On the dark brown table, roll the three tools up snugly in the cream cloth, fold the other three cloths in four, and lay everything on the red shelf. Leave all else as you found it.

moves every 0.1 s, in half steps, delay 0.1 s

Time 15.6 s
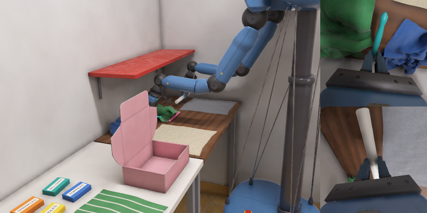C518 R535647756470594514586533461026e628595719 L475645675460590518458500409013e572594630

R503498493 L503500498
hold
hold
hold
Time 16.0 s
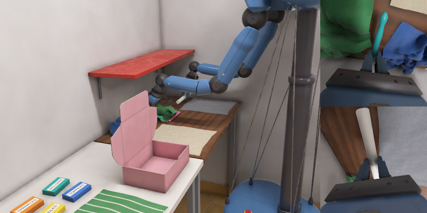C518 R536647755469594514585534461026e628595719 L475645674459589519458500409013e572594630

hold
R502498499
hold
L502498499
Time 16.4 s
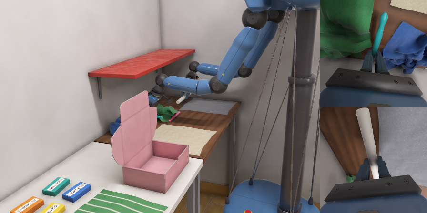C518 R536647755469594514585534461026e628595719 L475645674459589519458500409013e572594630

hold
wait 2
R503498501 L505498501498504501500
R504498500 L512498505498508501500
R506498499 L521498508498514504500
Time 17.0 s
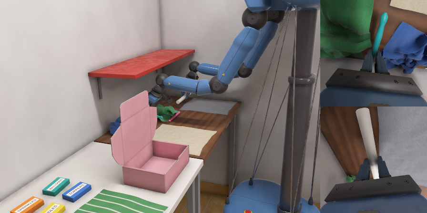C518 R536647755469594514586534461026e628595719 L476645674459589519457500410013e573594629

R508498498500502500500 L530496512498522504500
R510498497 L540496516495528503500
R511498496499502498500 L541494518493532504500
R511498496 L542494519493532504500
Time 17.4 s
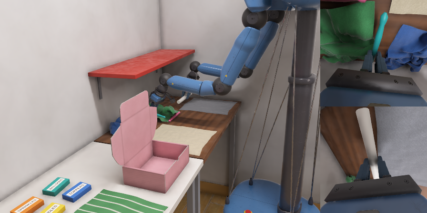C518 R537647755469594515585534460026e630596718 L482645677460589523444496418013e577596628

R511498496499502498500 L540496520493532504500
R511498496499502498500 L537496520494532506500
R511498496499502498500 L537496520496532505500
R511498496499502498500 L536498521495532503500
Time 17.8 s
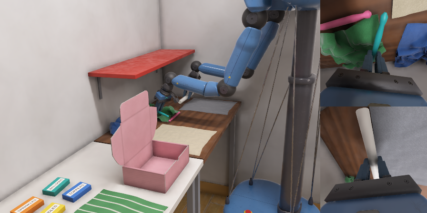C518 R540647754471595514585532458026e631597717 L491644681463589528425490434013e583599627

R511498496499502498500 L531498521493534504500
R511498498 L527500521494534506500
R511498498499502498500 L525500522496532505500
R511498496 L523498523498532504500
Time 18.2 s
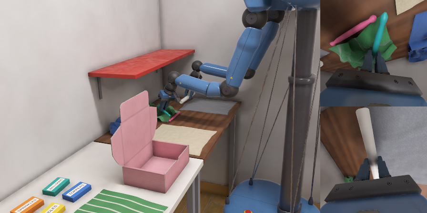C518 R542646753472595514585531457026e633597717 L499644687468589533410483459013e586600626

R511498496499502498500 L523498523499532505500
R511498496 L525500522497532507500
R511498496500502500500 L525500522497532507500
R512498497499504498500 L522498522496532505500
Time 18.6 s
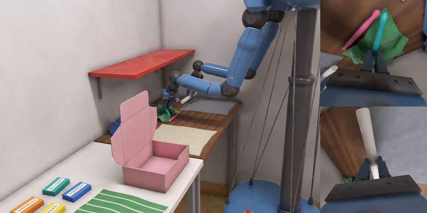C518 R545646752474595514584530456026e635598716 L504643692474588539404479483013e587600627

R512498497 L522500522496532505500
R511498496499502498500 L520500523497534507500
R511498496 L520500523499534505500
R510498497499502498500 L519500521498532504500
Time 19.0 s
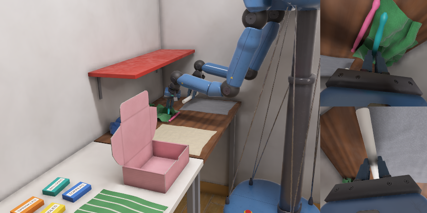C518 R547646751475596513584528453026e637599715 L509644697480588542404474508013e587599628

R511498498 L520500518496532505500
R512498497499502498500 L518500519497532507500
R511498496 L517502520497532507500
R510498497500502500500 L516502519497528507500
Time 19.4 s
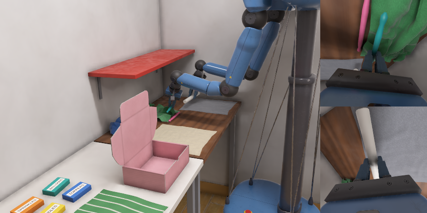C518 R550646751476596513584527452026e638599715 L513644702487589544410471532013e585599630

R510500497500502500500 L513500513498524504500
L508500509499518503500
R503498498 L504500507499510503500
hold
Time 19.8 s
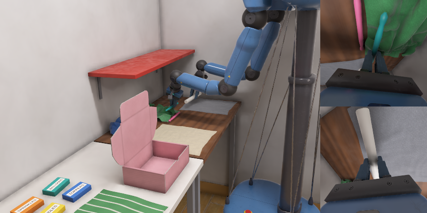C518 R551646750477596513583527451026e639600714 L515644705492589544418469547013e584598631

L502498499500502500500
hold
hold
hold
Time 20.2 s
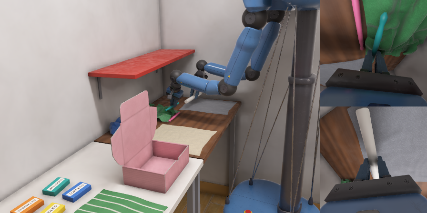C518 R552646750477596513583527451026e639600714 L515644705492589544418469549013e584598631

L500500500 B499504501
B496510502
B494517503
B491523504
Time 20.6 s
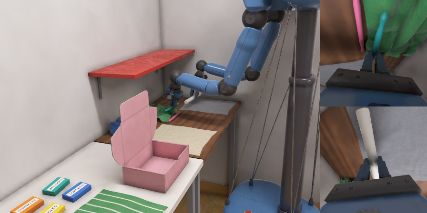C518 R551646748477596513583527452026e639600712 L515644702492589544418469548013e584598629

B489530505
B487535506
B486540507
B484543508
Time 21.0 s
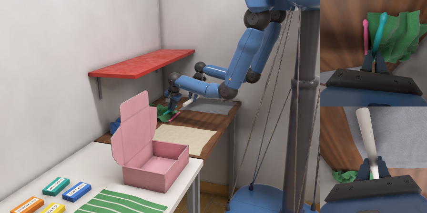C518 R546646731476596513584527453026e635600699 L511644684491589544417469547013e582598615

B483546508
B482548509
B481550509
B481550509
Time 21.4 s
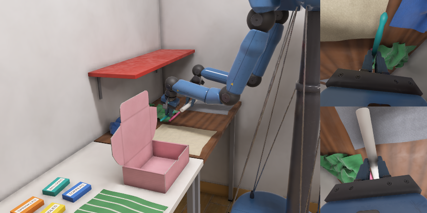C518 R540646706476596512585527455026e630600677 L506644659490589544416469544013e579598592

B482549509
B483547509
B483545508
B484542508
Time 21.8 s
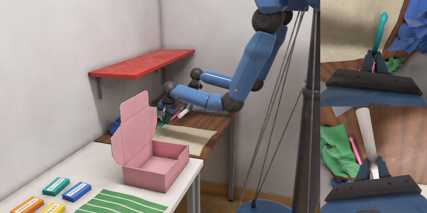C518 R535646679476596512587527458026e625600653 L502644631489589544415469542013e576598566

B486538507
B488532506
B490527505
B493521504
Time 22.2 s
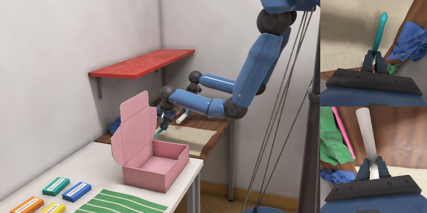C518 R531646660476596511587527460026e622600635 L499644611488589544414469540013e575598547

B495514502
B498507501
hold
hold
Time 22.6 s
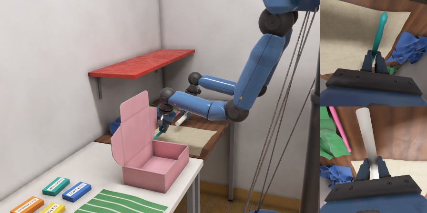C518 R530646654475596511588527460026e621600627 L498644605488589544414469540013e575598539

hold
hold
hold
hold
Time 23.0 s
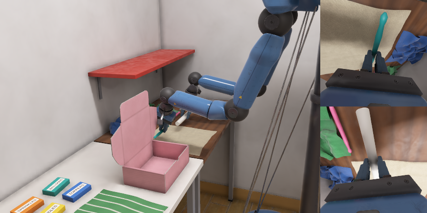C518 R530646654475596511588527460026e621600628 L498644606488589543414469540013e574598539

R500498500
hold
hold
L504502509499500498500
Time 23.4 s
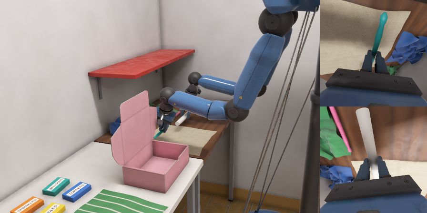C518 R530646654475596511588527460026e621600627 L498644605488589543414469540013e574598539

L508506518497500495500
L516512534494500487500
L522516547492500482500
L525522550491500480500
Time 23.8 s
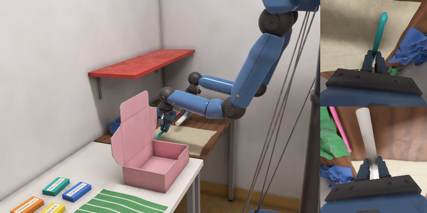C518 R530646654475596511588527460026e621600628 L501646611494591541412476541013e572597542

L525524546490500478500
L520524533490500478500
L514522520492500484500
L510520511495500489500
